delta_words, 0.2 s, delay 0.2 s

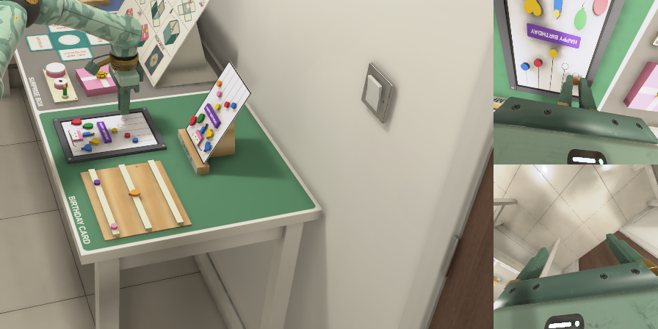R -68 895 517, 0 100 0, 14 0 99, 110. L -198 1078 1642, 0 100 -1, -38 1 93, 13. Base. Camera 1941, 6 60 80, 99 -10 0

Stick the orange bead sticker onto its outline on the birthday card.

R right 0 L down 8 tipaway 0 close 4 B500500500
